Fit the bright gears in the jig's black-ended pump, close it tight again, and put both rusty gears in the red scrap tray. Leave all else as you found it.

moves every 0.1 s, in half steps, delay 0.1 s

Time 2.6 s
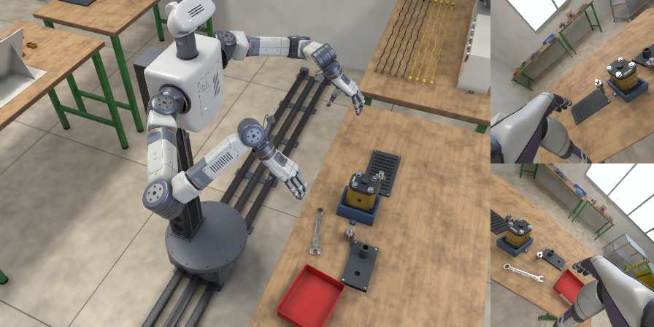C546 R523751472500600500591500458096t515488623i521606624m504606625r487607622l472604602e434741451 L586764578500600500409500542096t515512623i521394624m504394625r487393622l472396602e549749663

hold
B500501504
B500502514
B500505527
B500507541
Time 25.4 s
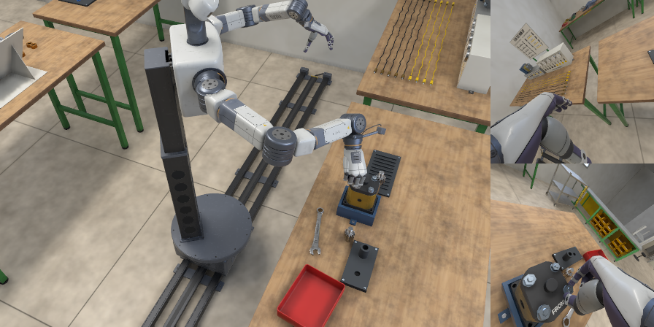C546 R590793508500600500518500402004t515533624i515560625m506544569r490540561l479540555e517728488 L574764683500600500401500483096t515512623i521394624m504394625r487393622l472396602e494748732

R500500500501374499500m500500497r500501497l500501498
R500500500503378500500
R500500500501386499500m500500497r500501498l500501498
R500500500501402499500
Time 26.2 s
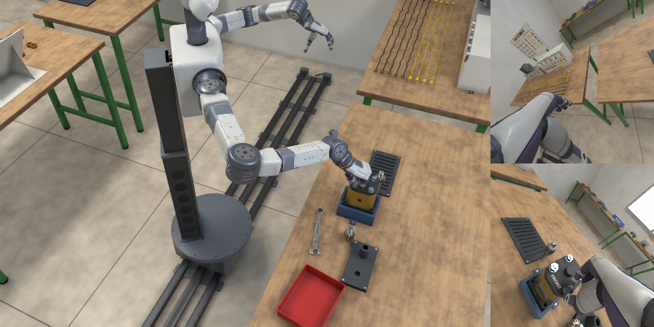C546 R590793508500600499600500509004t515534624i515560626m507544563r490542557l478541551e491729474 L574764683500600500401500483096t515512623i521394624m504394625r487393622l472396602e494748732

R500500500500422500500
R500500500500418500500e532496511 Le500502500
R500500500500414500500
R500500500500410500500
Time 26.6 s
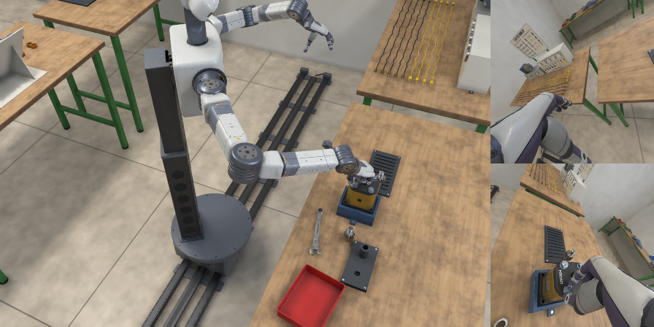C546 R590793508500600500586501552004t516534624i516560626m507545563r490542556l478542551e494729475 L574764683500600500401500483096t515512623i521394624m504394625r487393622l472396602e494748732

R500500500500398500500
R500500500500388500500t501511497i502487496r500501499
R501500501503424500500t500504499i501495499r500501500
R500500500501478501500t500499500i500501500r500499500
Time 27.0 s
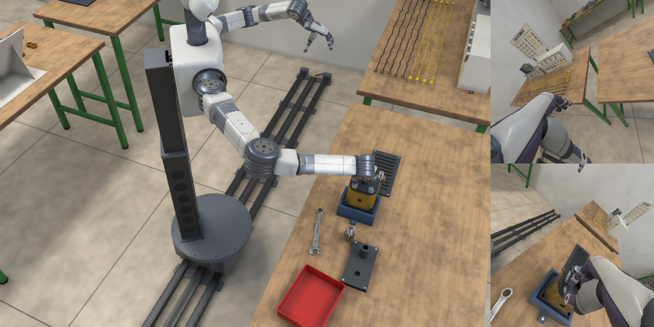C546 R590793508500600499537501593004t516534624i515560626m507545563r489542556l478542551e507730482 L574764683500600500401500483096t515512623i521394624m504394625r487393622l472396602e495749732

R499500499499536501500t499498500i500503500r500499500
R496500498497574500500t499496500i499505500
R497500500499590499500t499495500i499505500m500500503r500499502l500499501
R499500499501594499500t499497500i499504500m500499507r500499506l501498505
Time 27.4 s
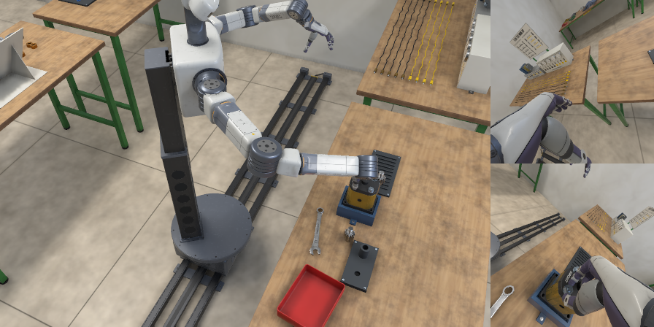C546 R590793508499600500530501595008t516531625i516562626m507545563r490542556l478542551e505731481 L574764683500600500401500483096t515512623i521394624m504394625r487393622l472396602e494749732

R500500500501590499500i500503500m500499504r500499505l501499504
R501500501500586497500m500498505l501499506
R501500501499582499500m500499504r500500502
R500500500500578500500i500499500r500500502l500499503
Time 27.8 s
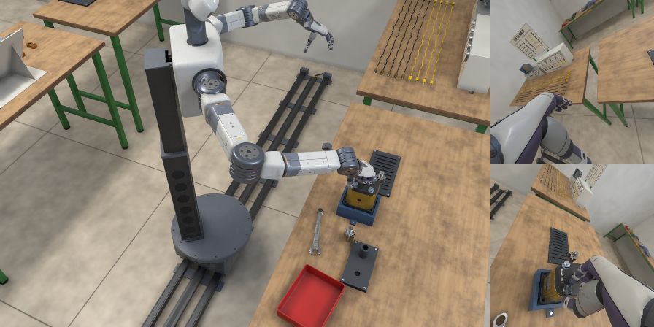C546 R590793507499600500580501560013t515527625i515567626m507544568r490540561l478540555e493730475 L574763683500600500401500483096t515512623i521394624m504394625r487393622l472396602e494749732

R500500500500580500500m499500502r500500502
R501500501501582499500m499500502r500500502l500500501
R501500501499584499500m500501502r500500502
R500500500500592500500r500500502e536494513 Le500502500
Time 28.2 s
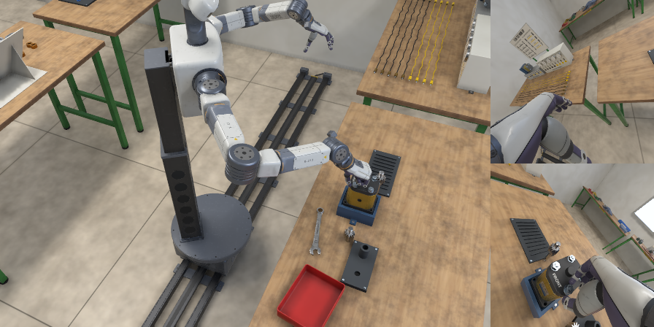C546 R590793508499600500600501503013t515527625i515567626m506543573r490540564l478539559e491730474 L574764683500600500401500483096t515512623i521394624m504394625r487393622l472396602e494749732

R500500500500604500500m500501501
R501500499500616500500
R503500500499624501500
R503500500499626501500e602494561 Le500502500
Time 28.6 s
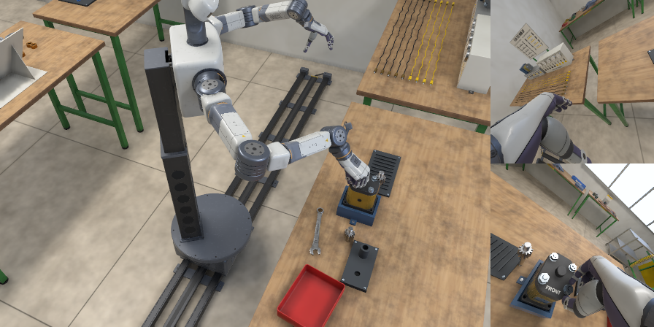C546 R590793508500600501579500439013t515527625i515567626m506544574r490540566l478539559e500729478 L574763683500600500401500483096t515512623i521394624m504394625r487393622l472396602e495749732

R500502500499628501500
R499500501499616501500t500506500i500494500
R497500503498596504500
R499500501500570503500t500505500i501493500
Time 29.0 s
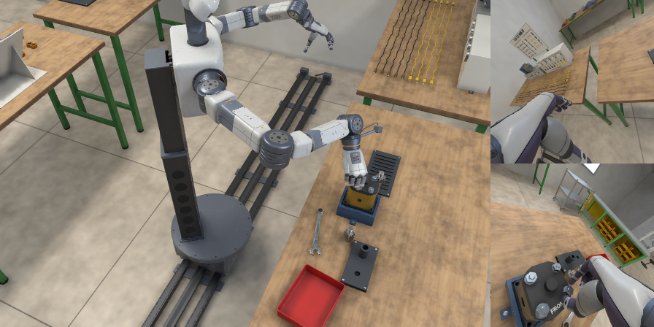C546 R590793507502600500516500401013t515527625i515567626m506544574r490540566l478539559e518729489 L574764683500600500401500483096t515512623i521394624m504394625r487393622l472396602e495749732

R499500501500544503500t500502499i500496499
R499500501500522503500t501507497i501492497m500500498r500500499l501500499e516496515
R500500500501506501500t502512496i502487495m500500497r500500497l501500497
R500500500500482500500t502514495i502487495m500500497
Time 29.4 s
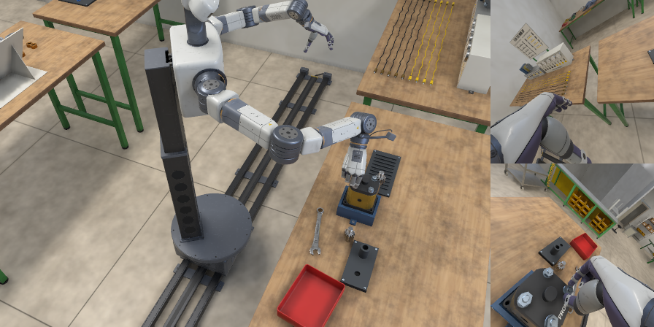C546 R590793508500600500472500404005t515532624i515560625m506544574r490540566l479539559e525730495 L574764683500600500401500483096t515512623i521394624m504394625r487393622l472396602e495749732

R500500500500454500500t502513496m500500497r500500497l501500497
R500498500500424500500m500500497r500500497
R500498500500398500500m500500497l500500498
R500500500500380500500m500500497r500500497l500500498e413494438
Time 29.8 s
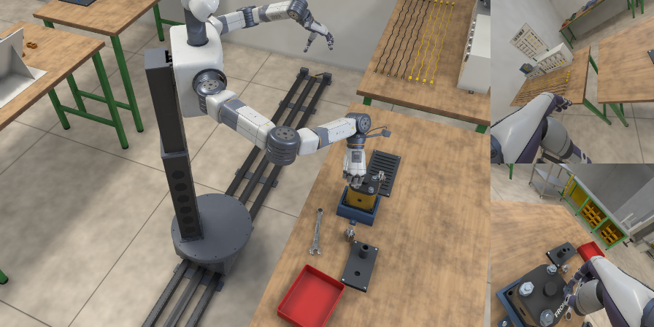C546 R590793508500600500500500400004t516533624i516560625m506544570r490540562l479539556e520729491 L574764683500600500401500483096t515512623i521394624m504394625r487393622l472396602e495749732

R500500500500374500500
R500498500501376499500m500500497r500501497l500501498
R500500500503378500500
R500500500501386499500i502487496m500500497r500501498l500501498
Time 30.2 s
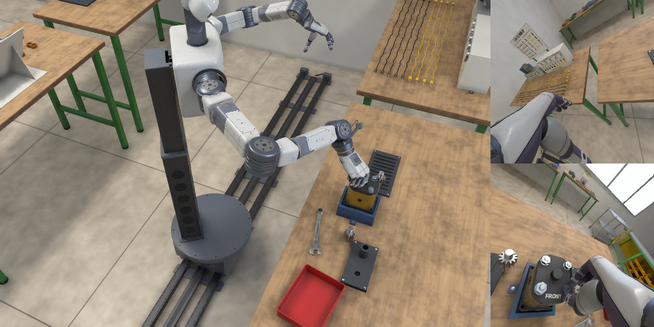C546 R590793508499600499573500432004t516533624i516560625m506544567r490540559l479540553e503729479 L574763683500600500401500483096t515512623i521394624m504394625r487393622l472396602e495749732

R500498500501400499500
R500498500501412499500
R500500500503418500500t500512496m500501498r500501499l500501499
R500500500501420499500
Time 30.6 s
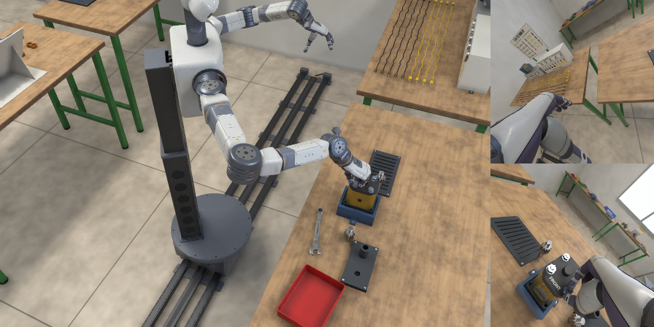C546 R590793508500600499599500489004t516534624i515561625m507544564r490541557l478541551e491730474 L574763683500600500401500483096t515512623i521394624m504394625r487393622l472396602e495749732

R500500500500422500500
R500500500500422500500r499502499
R500500500500418500500e535496511
R500500500500414500500
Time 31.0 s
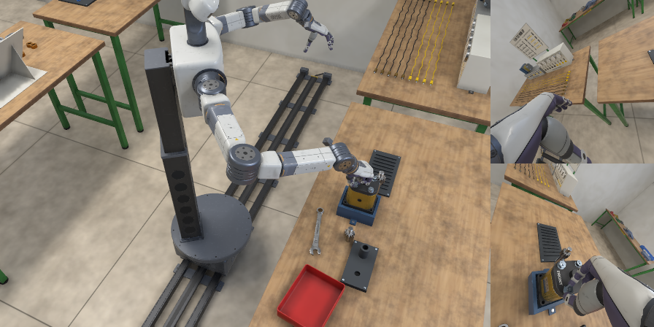C546 R590793508500600500588500548004t516534624i515560625m507545562r490542556l478542551e492730475 L574764683500600500401500483096t515512623i521394624m504394625r487393622l472396602e495749732

R500500500500410500500
R500500500500396500500
R501500501500390500500
R501500501501422501500
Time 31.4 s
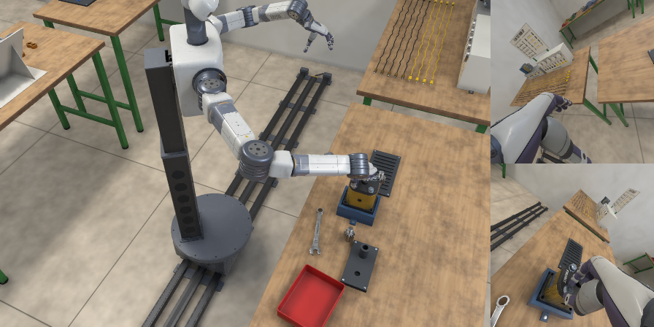C546 R590793507500600500544500590004t516534624i515561625m507545562r490543555l478542551e503731479 L574764683500600500401500483096t515512623i521394624m504394625r487393622l472396602e494749732

R499500501501464501500
hold
hold
R500500500
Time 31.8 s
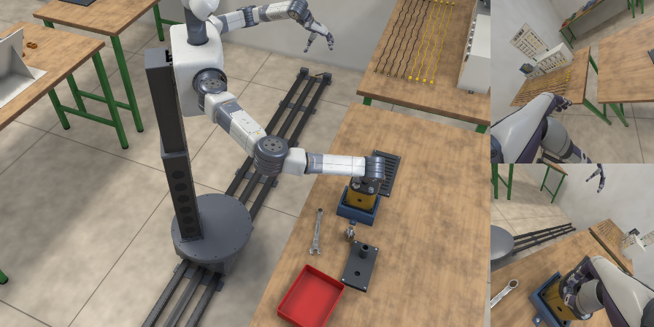C546 R590793508500600501510499599004t516533624i516560625m507545562r490543555l478542551e512732485 L574764683500600500401500483096t515512623i521394624m504394625r487393622l472396602e494749732

R500500500497504500500t500506499i501493498
R500498500497512500500t501500500i500499500
R500500500500534500500t500498500i500502500
R500500497500564500500t500497500i499504500
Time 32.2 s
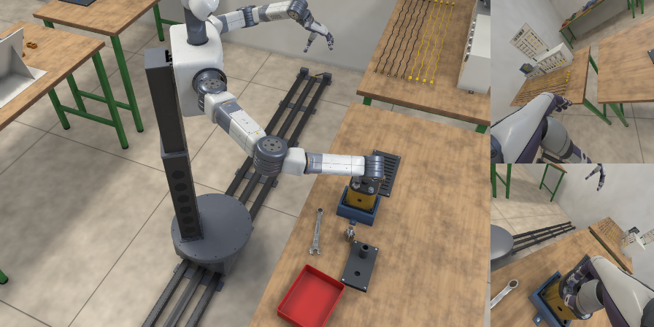C546 R590793508500600500512500599005t515532624i516560625m507545562r490543555l478542551e511732484 L574764683500600500401500483096t515512623i521394624m504394625r487393622l472396602e494749732

R499500499500586500500
R499498499499592499500i500502500
R497498500500592497500
R500498500500588497500
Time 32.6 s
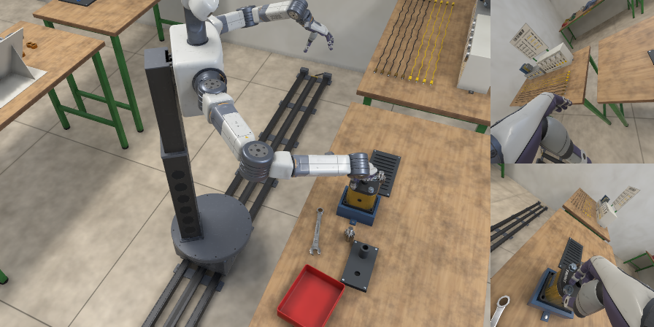C546 R590793507499600499560501580011t515529624i515564626m507545562r490543555l478542551e499731478 L574763683500600500401500483096t515512623i521394624m504394625r487393622l472396602e494749732

R501500501501582499500
R501500501501578499500i500501500m500500502r500499501l500499501
R499502501500578500500t500499500m500497504r500499502
R499500501500582500500m500499505r500498506l501498505
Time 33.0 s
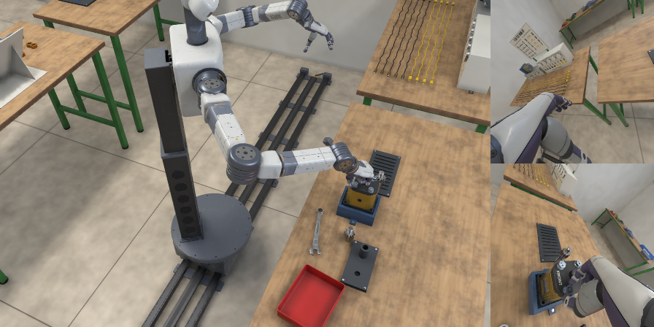C546 R590793507499600500594501535011t515529624i515565625m507545563r490543556l478542551e491730474 L574764683500600500401500483096t515512623i521394624m504394625r487393622l472396602e494749732

R500500500500584500500t500499500m500499508r500499504l501499504
R501498499499588499500r500499507l501499506
R503500500499600499500t500499500m500500505e549496518 Le501500501
R503500500500610500500r500499503l501499503
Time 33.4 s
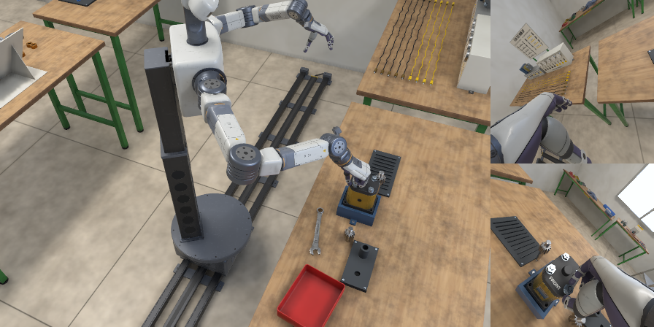C546 R590793508499600500599501487011t515528624i515566626m507543570r490541561l478540555e493730475 L574763683500600500401500483096t515512623i521394624m504394625r487393622l472396602e494749732

R503498500500620500500m499500502r500500502
R500500500499626501500r500500501l500500501
R500502500499630501500e602500564
R500502500498626504500t500504500i500495500
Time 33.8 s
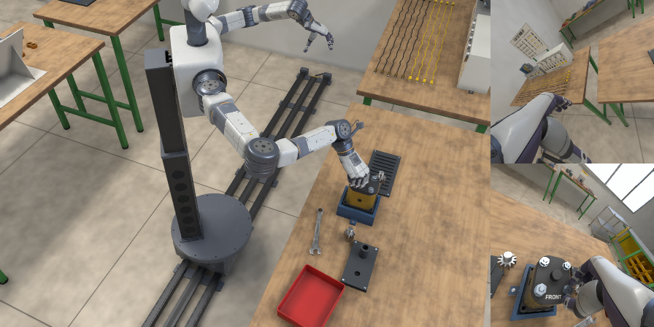C546 R590792508501600501555500416012t515528624i515566626m506543574r490540566l479539559e507730482 L574764683500600500401500483096t515512623i521394624m504394625r487393622l472396602e495749732

R499500501498606504500
R497500503500582503500t500504500i500494500
R499500501500554503500t500503500
R497500500500530503500t500503500i500499499
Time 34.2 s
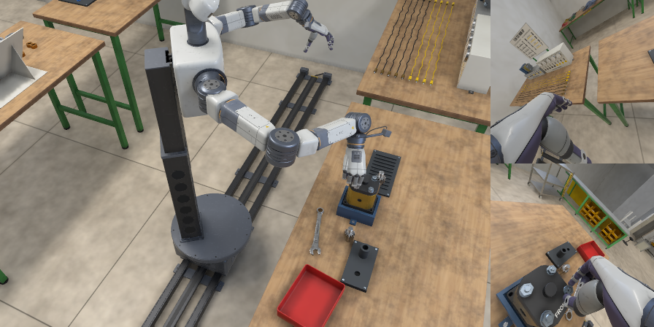C546 R590792508501600500485500401006t515531624i515562626m506543574r490540566l479539560e522731493 L574764683500600500401500483096t515512623i521394624m504394625r487393622l472396602e495749732

R499500501t500502499i500495498
R499500501500492500500t501507498i502489497m500500498r500500498l500500498
R500500500500464500500t501512496i502485495m501500497r500500497l501500497e484490482
R500500500500436500500t502513496i503484495m501500497r500500497
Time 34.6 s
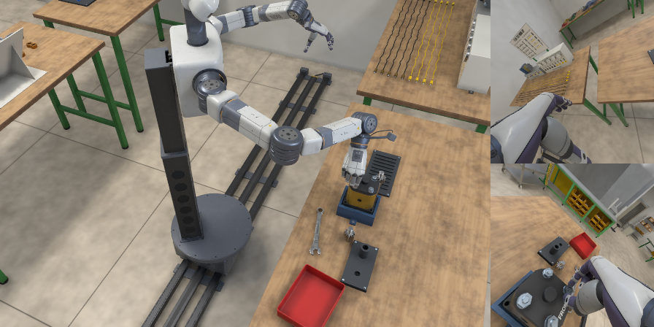C546 R590793508500600500473500404005t515532624i516560625m506543574r490540565l478539559e524732495 L574764683500600500401500483096t515512623i521394624m504394625r487393622l472396602e495749732

R500500500500408500500t501513496m500500497r500500497l501501497
R500500500500386500500m500500497r500500497
R500500500500376500500m500500497r500500497l500500498e409492434
R500500500501372499500m500500497r500501497l500500498
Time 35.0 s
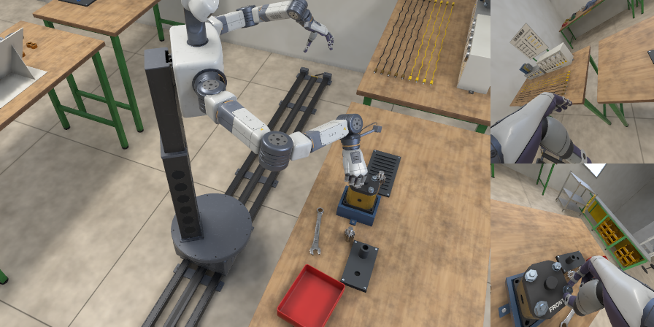C546 R590793507500600500530500405004t516533624i516560626m506543570r490540561l479540555e514730486 L574764683500600500401500483096t515512623i521394624m504394625r487393622l472396602e495749732

R500500500503376500500
R499500501501382499500m500500497r500501497l500501498
R499500501501396499500
R500500500501410499500m500500497r500501498l500501498
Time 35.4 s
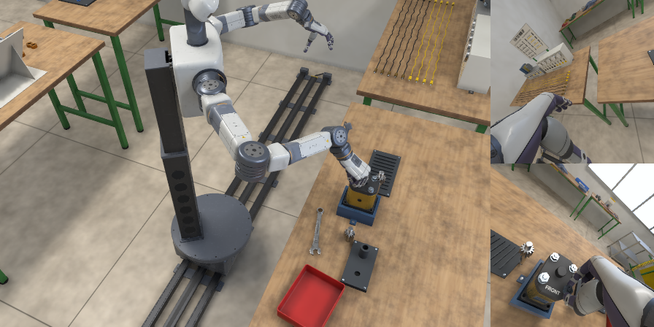C546 R590792507499600500592500460004t516533624i517560626m507544566r490541558l479540553e496730476 L574764683500600500401500483096t515512623i521394624m504394625r487393622l472396602e495749732

R500500500501416501500
R500500500501420501500
R500500500503422500500m500501499r500501499l500501500
R500500500503422500500
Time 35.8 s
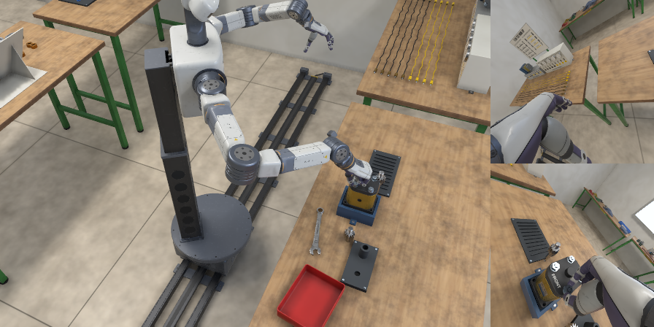C546 R590792507499600499598501518004t515533624i517560626m507544563r490542556l478541551e491730474 L574764683500600500401500483096t515512623i521394624m504394625r487393622l472396602e495749732

R499502501500420500500
R499500501500416500500e542498513
R500500500500412500500
R500500500500402500500
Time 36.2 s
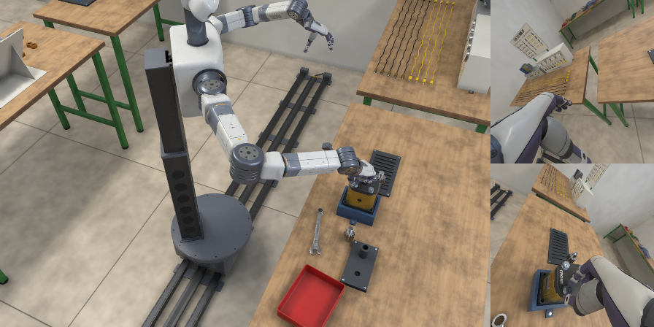C546 R590792508500600499575501566004t515533624i517560626m507545563r490543556l478542551e495730476 L574763683500600500401500483096t515512623i521394624m504394625r487393622l472396602e495748732

R500502500500388500500t502512497i502486495
R500500500501412501500t501506499i501493498
R500500500501462501500t500499500i500501500
R497500500500520500500t499498500i500503500
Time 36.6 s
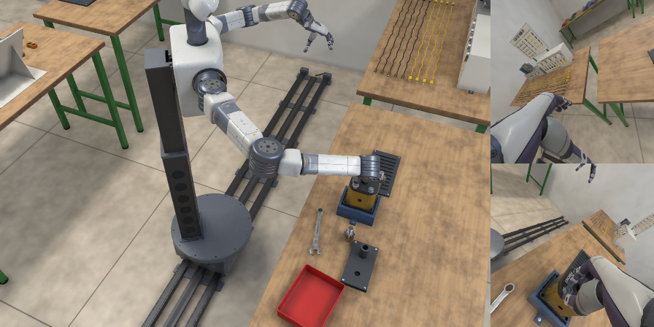C546 R590792508500600500518500598005t516532624i517560626m507545563r490543556l478542551e510732483 L574764683500600500401500483096t515512623i521394624m504394625r487393622l472396602e494748732

R496500498499564499500t499496500i500505500
R497500497499588499500i499504500
R499500499500594500500i499504500m500500501r500500501
R501498501500594500500t500500499m500499504r500499502l500499501
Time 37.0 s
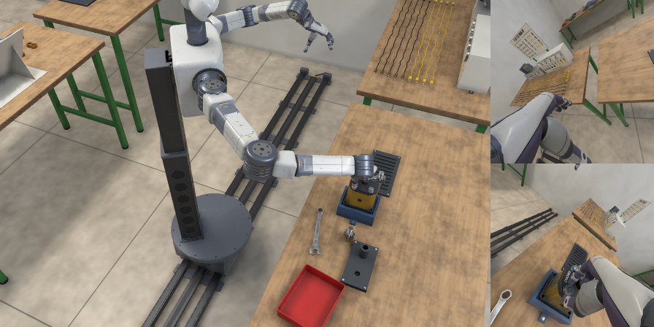C546 R590793507500600499547501588011t515528624i516564626m507545563r490543556l478542551e502732479 L574763683500600500401500483096t515512623i521394624m504394625r487393622l472396602e494748732

R501498501501588499500
R501498501500582497500t499500500m500499505r500499502l501497503
R499500501500578497500i499500500m500500505r500498506l501498506
R499500501500578500500t500499501m500500505
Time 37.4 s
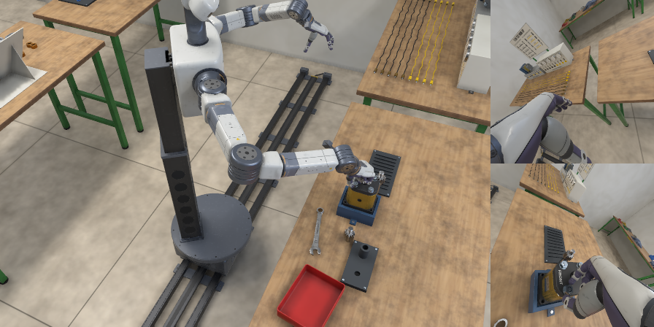C546 R590793507499600500589501546012t515528624i516567626m507543567r490542558l478540553e492730475 L574764683500600500401500483096t515512623i521394624m504394625r487393622l472396602e494748732

R500500500500580500500m500500505r500499504
R501500499500582500500m500500502r500500502l500500502
R503500500499588499500m499500502r500500502
R501500501500600500500e552500518
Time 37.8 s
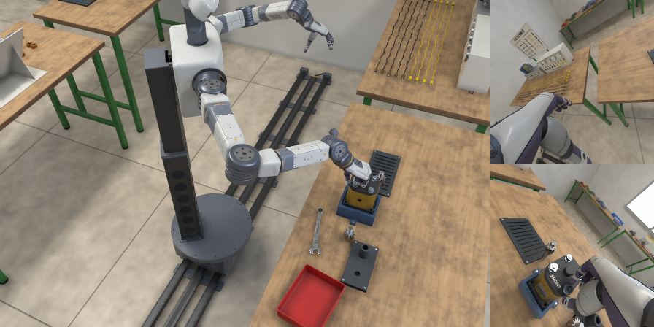C546 R590792507499600500600501500013t515527625i515567626m507543573r490540564l479539558e491730474 L574764683500600500401500483096t515512623i521394624m504394625r487393622l472396602e494748732

R501500501500614500500r500500502
R501498499500622500500l501500501
R500502500499628501500e598502554
R500502500497628503500
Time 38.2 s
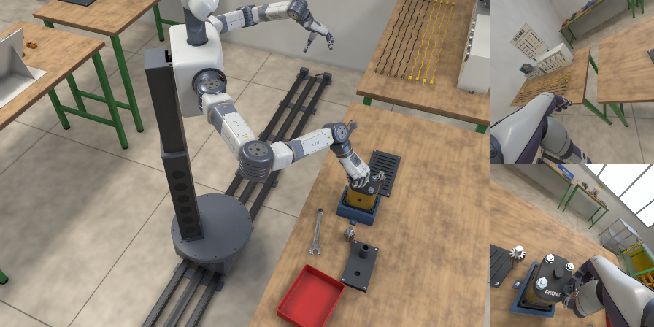C546 R590792508501600501569500428013t515527625i515567626m506543574r490540566l479539559e503731479 L574763683500600500401500483096t515512623i521394624m504394625r487393622l472396602e494748732

R501498501497622503500t500506500i501493500
R500500503500602503500
R497502503500578503500t500506500i501493500e553504546
R497500500500552503500t500503499i500496499
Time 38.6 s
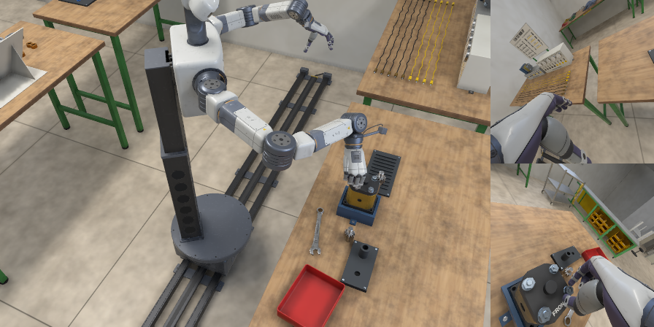C546 R590792508501600500496500400006t515531625i516562626m506543574r490540566l479539560e520732491 L574764683500600500401500483096t515512623i521394624m504394625r487393622l472396602e494748732

R497500500500530503500t501507498i501491497m500501498r500500498l500500498
R499500501501508501500t501508497m501500497r500500497
R499500501500490500500t501511497i501489497m501500497l500500497
R500500500500462500500t501511497i501488497m500500497r500500497
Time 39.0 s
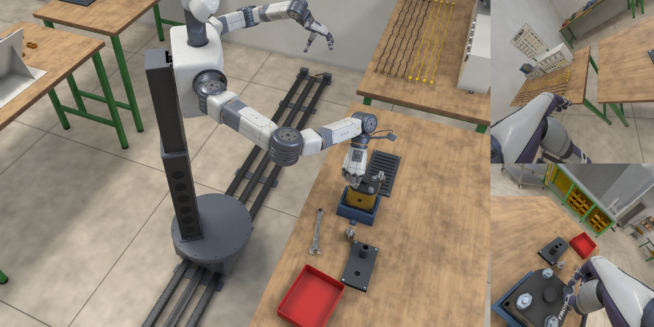C546 R590792508500600500472500404004t515533624i516560626m506544572r490540565l479539558e524733495 L574764683500600500401500483096t515512623i521394624m504394625r487393622l472396602e495749732

R500500500500434500500t502512497i502487496m500500497r500500497l501500497
R500500500500404500500t501513496i502486495m500500497r500500497
R499500499500384500500t501514496i503485495m500500497r500500497l500501498e422488439
R500500500500374500500
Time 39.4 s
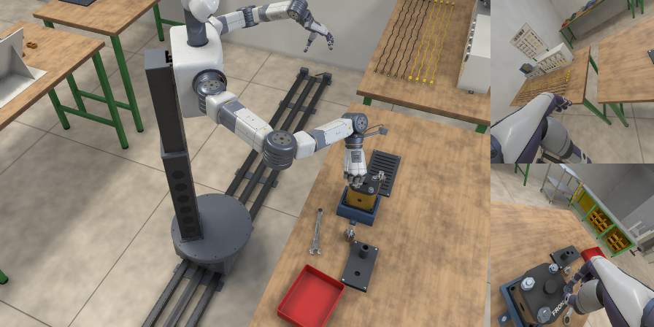C546 R590792508500600500502500400004t516533624i515560626m506544569r491540561l479539555e517732489 L574764683500600500401500483096t515512623i521394624m504394625r487393622l472396602e495749732

R500500500500374500500t500515495m500500497r499501497l500501498
R500500500503376500500
R500500500503380500500t500513496m500500497l500501498
R500500500501394499500i501486495m500501498r500501499
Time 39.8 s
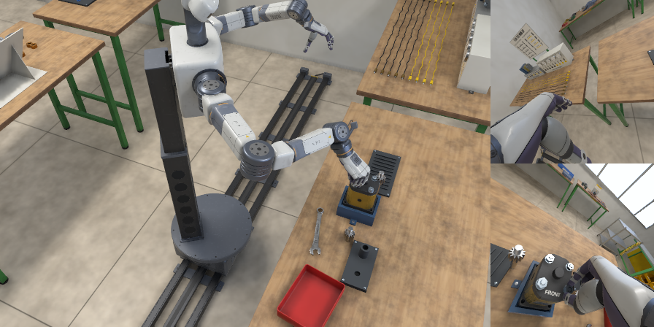C546 R590792508499600499583500444003t516534624i517560626m507544565r490540558l479540553e500731478 L574764683500600500401500483096t515512623i521394624m504394625r487393622l472396602e495749732

R500500500501410499500t500512496l500501499
R500500500501416499500m500501499r500501499
R500500500503420500500r500501499
R500500500503422500500
